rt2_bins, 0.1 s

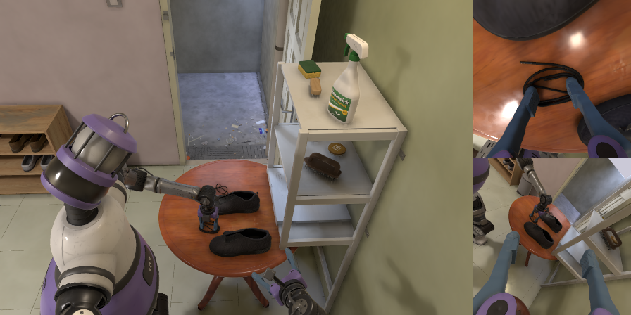R 535 -112 448, -16 89 -43, 87 33 36, 100. L 375 379 17, 0 0 -100, 96 -29 0, 46. Camera 347 -615 1322, 11 74 -66, 99 -14 2

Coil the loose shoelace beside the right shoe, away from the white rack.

0 128 128 128 128 128 128 0 136 132 128 128 128 133 138
